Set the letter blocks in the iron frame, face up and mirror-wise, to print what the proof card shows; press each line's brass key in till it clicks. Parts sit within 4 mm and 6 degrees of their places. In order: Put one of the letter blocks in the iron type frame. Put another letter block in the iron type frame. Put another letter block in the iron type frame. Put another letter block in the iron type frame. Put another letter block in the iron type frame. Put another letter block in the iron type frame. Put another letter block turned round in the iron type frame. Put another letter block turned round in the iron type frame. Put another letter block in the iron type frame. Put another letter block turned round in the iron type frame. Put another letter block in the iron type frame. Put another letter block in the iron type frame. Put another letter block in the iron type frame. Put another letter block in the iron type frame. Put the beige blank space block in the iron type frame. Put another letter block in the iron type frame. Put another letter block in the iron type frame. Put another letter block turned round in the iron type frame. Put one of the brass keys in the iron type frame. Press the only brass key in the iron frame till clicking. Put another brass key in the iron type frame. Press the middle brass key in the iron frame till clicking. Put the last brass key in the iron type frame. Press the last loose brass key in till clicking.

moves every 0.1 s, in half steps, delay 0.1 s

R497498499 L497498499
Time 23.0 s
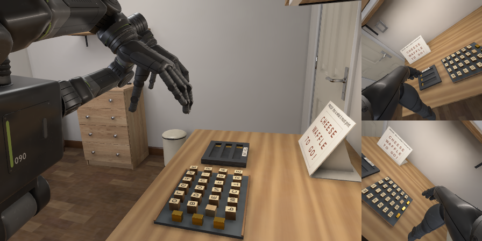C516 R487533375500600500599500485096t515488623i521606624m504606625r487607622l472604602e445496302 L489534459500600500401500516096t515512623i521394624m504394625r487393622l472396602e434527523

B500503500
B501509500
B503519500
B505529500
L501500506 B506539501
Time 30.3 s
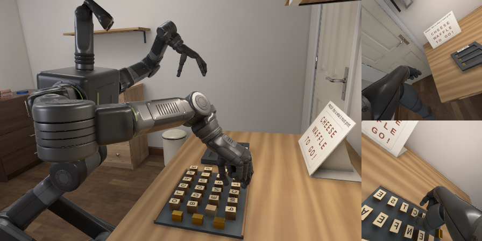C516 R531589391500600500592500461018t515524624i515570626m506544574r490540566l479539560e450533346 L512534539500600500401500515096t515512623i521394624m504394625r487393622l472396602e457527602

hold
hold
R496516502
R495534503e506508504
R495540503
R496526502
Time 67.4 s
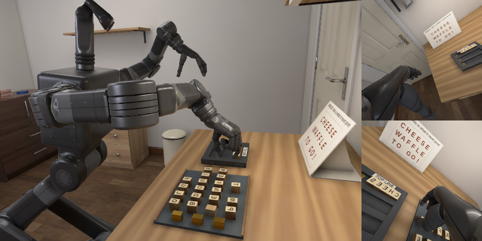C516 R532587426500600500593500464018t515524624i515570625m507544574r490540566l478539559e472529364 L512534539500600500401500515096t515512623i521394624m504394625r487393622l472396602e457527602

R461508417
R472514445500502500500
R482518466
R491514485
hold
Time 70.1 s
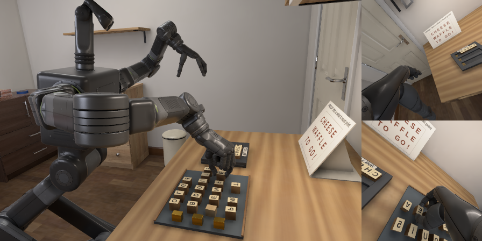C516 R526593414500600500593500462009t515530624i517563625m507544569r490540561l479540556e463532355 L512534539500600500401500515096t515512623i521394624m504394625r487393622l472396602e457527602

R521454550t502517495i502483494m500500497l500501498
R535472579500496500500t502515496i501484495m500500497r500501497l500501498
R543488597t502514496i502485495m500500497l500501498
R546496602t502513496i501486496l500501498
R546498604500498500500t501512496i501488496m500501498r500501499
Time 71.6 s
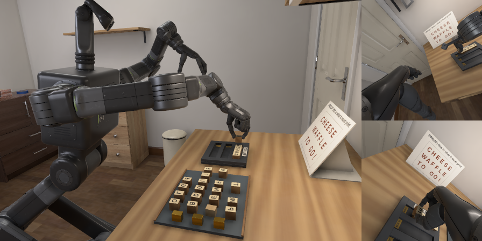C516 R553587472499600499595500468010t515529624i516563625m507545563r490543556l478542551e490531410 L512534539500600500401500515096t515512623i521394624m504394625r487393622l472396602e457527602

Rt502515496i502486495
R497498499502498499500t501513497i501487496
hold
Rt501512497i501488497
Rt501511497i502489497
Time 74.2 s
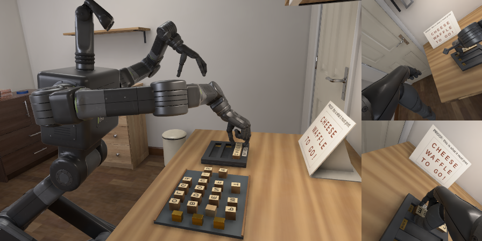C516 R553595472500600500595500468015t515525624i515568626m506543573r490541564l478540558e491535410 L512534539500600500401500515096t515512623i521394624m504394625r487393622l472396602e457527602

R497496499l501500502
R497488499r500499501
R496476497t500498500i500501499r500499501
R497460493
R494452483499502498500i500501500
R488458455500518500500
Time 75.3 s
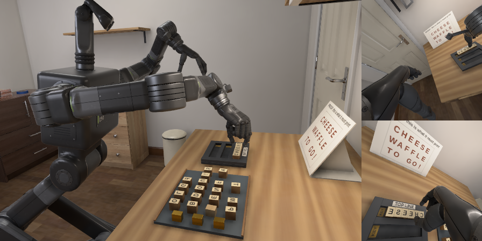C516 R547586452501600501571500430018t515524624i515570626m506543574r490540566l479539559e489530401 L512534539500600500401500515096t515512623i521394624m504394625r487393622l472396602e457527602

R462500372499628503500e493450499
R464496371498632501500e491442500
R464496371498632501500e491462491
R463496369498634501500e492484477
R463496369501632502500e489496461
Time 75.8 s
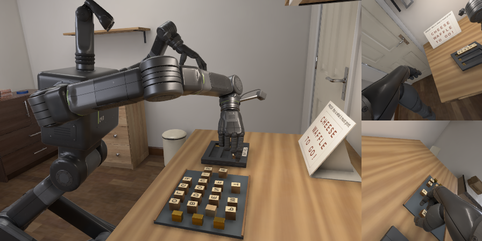C516 R539586423501600500478500402018t515523624i515570626m506543574r490540566l479539559e487521398 L512534539500600500401500515096t515512623i521394624m504394625r487393622l472396602e457527602

R464498371501634502500e486500456
R464498371500632500500e484506446
R464500376498628501500
R468504389500620500500
R471512405501610502500
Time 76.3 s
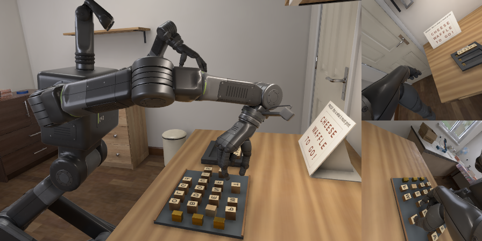C516 R530586391501600500402500480018t515523624i515570626m506543574r490540566l479539559e482523383 L512534539500600500401500515096t515512623i521394624m504394625r487393622l472396602e457527602

R481520436500586500500
R487522462500564500500
R493516485500538500500
R497506495
hold
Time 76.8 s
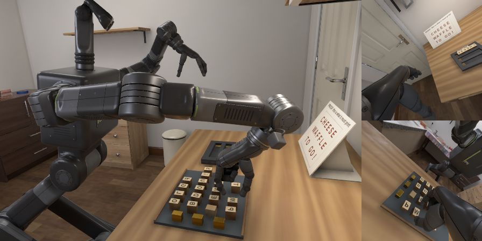C516 R528590383500600500404500528018t515523624i515570626m506543574r490540566l479539559e479528375 L512534539500600500401500515096t515512623i521394624m504394625r487393622l472396602e457527602

hold
R497498499
R497506499
R496520502500496500500
R496530502
R496528502
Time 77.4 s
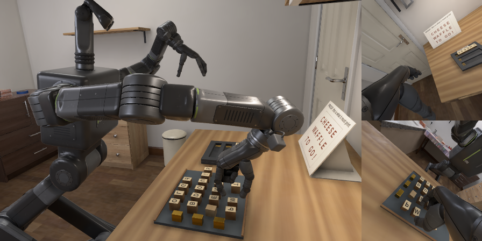C516 R528592383500600500404500527018t515523624i515570626m506543574r490540566l479539559e479529375 L512534539500600500401500515096t515512623i521394624m504394625r487393622l472396602e457527602

R497516499t500505500i500495500
R497506499
Ri500494500
Rt500501500i500498499
Rt501507498i501491497m500500499r500500499l500500499
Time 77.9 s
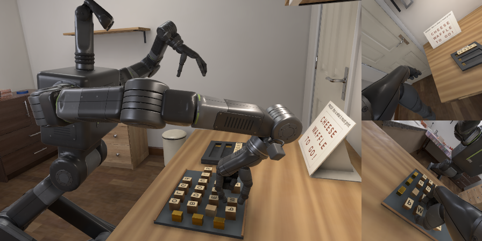C516 R528596383500600500403500526012t515528624i515565626m506543574r490540566l479539559e480531376 L512534539500600500401500515096t515512623i521394624m504394625r487393622l472396602e457527602

Rt501515496i502484495m500500497r500500497l500500497
R497490499t502522493i503479493
R497476499t502524492i504477492m500500497r500500497
R498458505499490498500i504479492m500500497r500500497l501501498
R500446518500470500500t502520493i503481493m500500497l501501498
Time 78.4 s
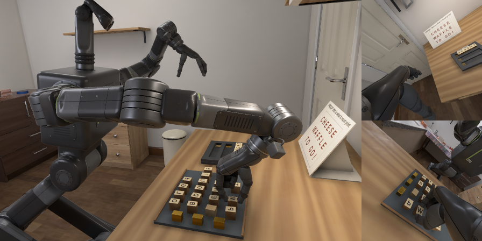C516 R528593383500600500403500526009t515529624i517562625m506544571r490540562l478540556e479529375 L512534539500600500401500515096t515512623i521394624m504394625r487393622l472396602e457527602

R502450537500444500500t502517495i500484494m500500497r500500497l501501498
R505466557500422500500t502514496i499487495m500500497r500501497l500500498e515462542
R506484570500402500500t502511497i500489497m500500497l500500498e515462546
R505494577500384500500t502510498i501491498m500500497r500501497l500500498e516460548
R506496579500374500500t501509498i501492498m500500497l500501498
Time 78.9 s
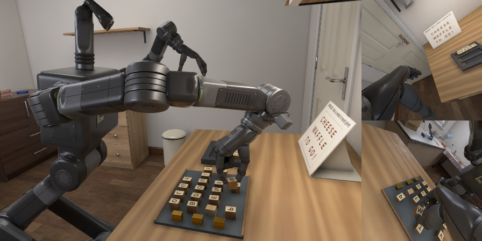C516 R529586392500600500402500480009t515529624i515563625m506544567r490541559l479540553e481522381 L512534539500600500401500515096t515512623i521394624m504394625r487393622l472396602e457527602

R506496583500372500500t501507498r500501498
R507496591500372500500t501506498i501494498m500501498
R508498602500372500500t501504499i501495499m500501500r500501500
R509498613500370500500t501505499m500500502r500501501l500500501
R508498617500372500500t500510498i501491498m500500502
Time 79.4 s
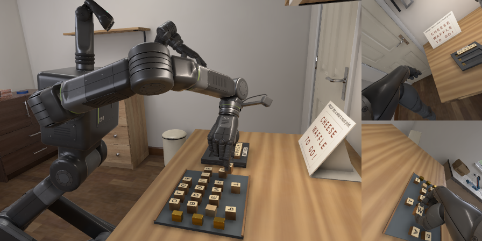C516 R531586415500600500476500403011t516529624i515564625m506545563r490542557l478541551e483513391 L512534539500600500401500515096t515512623i521394624m504394625r487393622l472396602e457527602

R510498621500370500500t500511498i501489497m500501500r500501500e497470528
R509498619502372499500l501500499e496474520
R508498611502378499500t501509498i502490497m500501498r499500499
R506504599502386499500t501506498i501492498m500500499
R507506576502404499500t501505499i501494499m500499501l500500501
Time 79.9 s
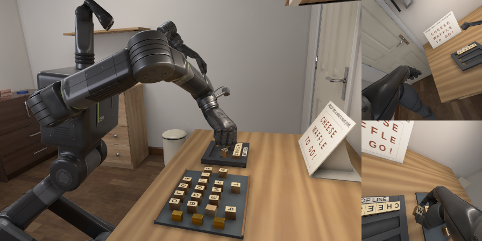C516 R534586443500600499570500429010t515529624i515564626m507545563r490543557l479541551e482508395 L512534539500600500401500515096t515512623i521394624m504394625r487393622l472396602e457527602

R505512548502424499500t500504499i500495499m500499503r500499502l500499502
R501512526502450499500i501496499m500499504r500499503
R500508509502474499500t500503499r500499503l501499502
Ri501497499m500500503r500499503l501499502
Ri500497499m500500503l501499503
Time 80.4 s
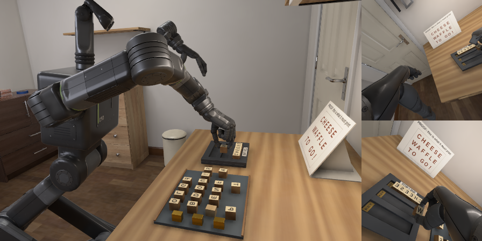C516 R535588452500600499595500469011t515528624i516564626m507544567r490541560l478540554e482510392 L512534539500600500401500515096t515512623i521394624m504394625r487393622l472396602e457527602

Rt500506499i500494499l500500502
R498500496t500510498i501490497m500500499r500501499l500501499
R500510496500502500500t501511497i502488496m500500497r500501497
R500522496t501510498i502489497l501501498
R501528497500502500500t501508498i501492498m500500497r500501497l501501498
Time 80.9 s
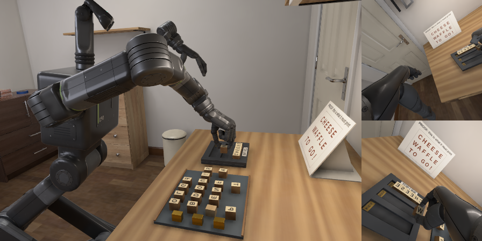C516 R535589452500600500595500469010t515529624i516563625m507544567r490542559l478540554e482511392 L512534539500600500401500515096t515512623i521394624m504394625r487393622l472396602e457527602

R499526498t501509498i501491498m500500497l500501498
R497518495i501492498r500501498
R494512492t501506499i501494499m500501499
Rt500502500i500498500m500500501r500500501
R496500495t500499500i500501500l501500501
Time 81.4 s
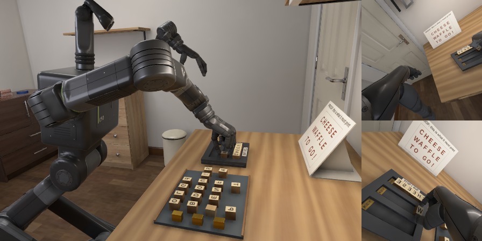C516 R535595451500600500595500468010t515529624i515564626m507544564r490543557l478542552e483513392 L512534539500600500401500515096t515512623i521394624m504394625r487393622l472396602e457527602

Rt500499500
Rt500498500i500502500
Rt500497500i500502500
R497498499t500497500i500503500
Rt500498500m500500502r500499502l500499501
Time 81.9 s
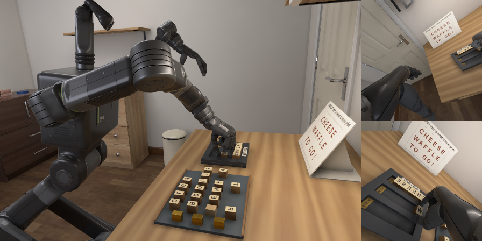C516 R535595451500600500595500468014t515526625i515566626m507544565r490542558l479542553e483513392 L512534539500600500401500515096t515512623i521394624m504394625r487393622l472396602e457527602

Rm500500506r500498503
R497492499r500499504l500499502
R497482499m499500505r500499504l501498503
R498468496t500499500i500501500r500499503
R497456493m500500502r500500502l501499503
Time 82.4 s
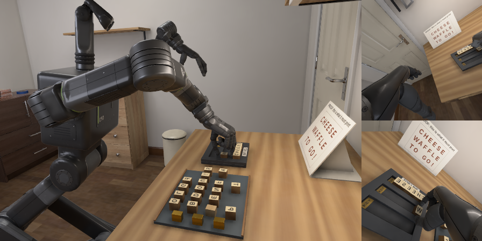C516 R535593451500600500595500468017t515525625i515569626m506544571r490541563l479539556e483512392 L512534539500600500401500515096t515512623i521394624m504394625r487393622l472396602e457527602

R493456475500510500500m500500502r500500502l500500502
R488466446500526500500m500500502r500500502e481474478
R483482422500550500500l500500502e483480477
R482492409500572500500e490488487
R483498415500592500500
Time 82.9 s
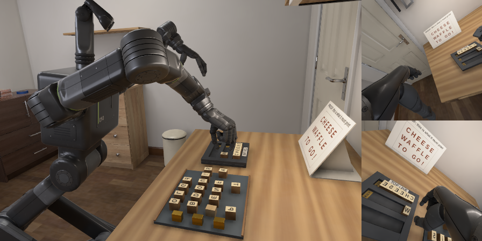C516 R533586441500600500586500449018t515524624i515570626m506543574r490540566l479539559e479507387 L512534539500600500401500515096t515512623i521394624m504394625r487393622l472396602e457527602

R484502428500606500500
R486506442500614500500
R490508454500618500500
R492508464500620500500
R493506475501620502500e526536541
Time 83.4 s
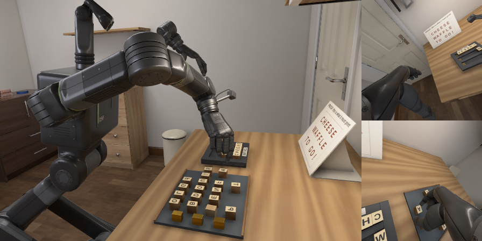C516 R530587426501600500517500402018t515524624i515570626m506543574r490540566l479539560e483512392 L512534539500600500401500515096t515512623i521394624m504394625r487393622l472396602e457527602

R494506483501618502500e525540539
R495504489498618501500e521540535
R497506493498616501500e518546525
R497504495500618500500e516544515
R498504496502618499500
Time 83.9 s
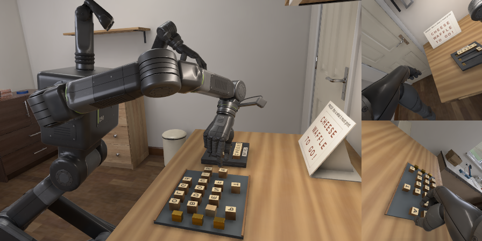C516 R529589423500600500429500429018t515524624i515570626m506543574r490540566l479539560e487521399 L512534539500600500401500515096t515512623i521394624m504394625r487393622l472396602e457527602

R497502495502618499500
R497504495500614500500
R497502495500604500500
R496502497500588500500
R496502495500570500500
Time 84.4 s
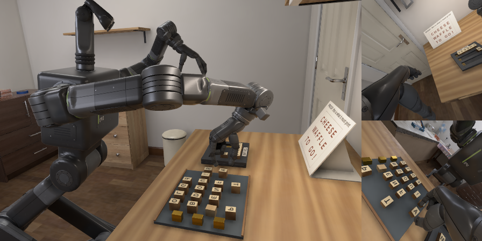C516 R529590423500600500401500511018t515524624i515570626m506543574r490540566l479539560e486527392 L512534539500600500401500515096t515512623i521394624m504394625r487393622l472396602e457527602

R496502497502548499500
hold
hold
R497498499500500500500
hold
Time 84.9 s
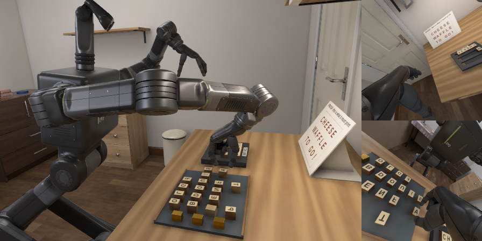C516 R529590423500600500408500538018t515524624i515570626m506543574r490540566l479539560e485528387 L512534539500600500401500515096t515512623i521394624m504394625r487393622l472396602e457527602

hold
R496514497
R496526497
R497532499
R499522498t500503500i500495500
R497512499t500505500i500494500
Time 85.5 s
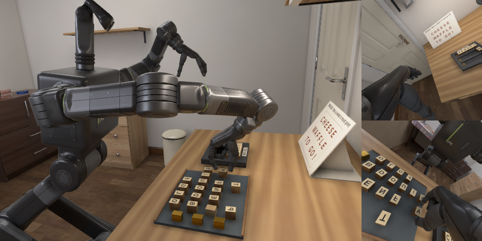C516 R529595423500600500408500538018t515524624i515569626m506543574r490540566l479539560e485530388 L512534539500600500401500515096t515512623i521394624m504394625r487393622l472396602e457527602

Rt500505500i500495499
Rt500504499i500495498
R497496499t501508498i501490497m500500498r500500498l500501498
R499484498t501513496i502486496m500500497r500500497l501500497e500486504
R498468501500498500500t502519494i503482494m500500497
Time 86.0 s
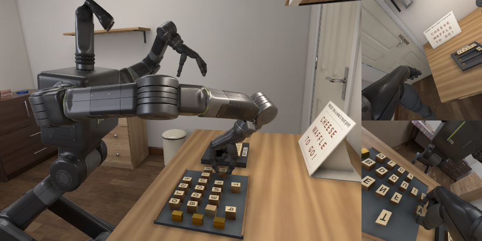C516 R528596423500600500408500538010t515528624i516563625m506544573r490540565l479539559e485530387 L512534539500600500401500515096t515512623i521394624m504394625r487393622l472396602e457527602

R501450511500482500500t502520494i503481494m500500497r500500497l501500497
R502444523500462500500t501518495i502482494m500500497r500500497
R506456532500438500500t501517495i502483494m500500497l500500498
R508476536500418500500t501514496i502486495m500500497r500500497l500500498
R506492537500400500500t501511497i502489497m500500497l500500498
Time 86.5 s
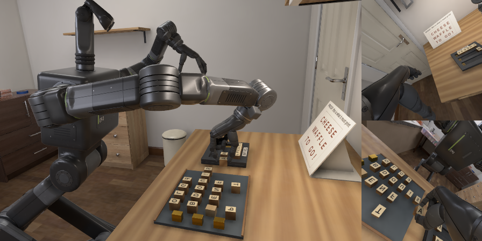C516 R530586427500600500401500512009t515529624i515562625m506544568r490540561l479539555e488525398 L512534539500600500401500515096t515512623i521394624m504394625r487393622l472396602e457527602

R504496533500388500500t501509498i502491498m500500497r500501497l500501498
R504496531499384498500t501508498i501492498m500500497l500501498
R505496531499382498500t501507498i501492498e498466543
R505496531499382498500t500506499i500494498m500501499r499501499l500501499
R505496531498380501500t500504499i500495499m500501500r499502500l500501500
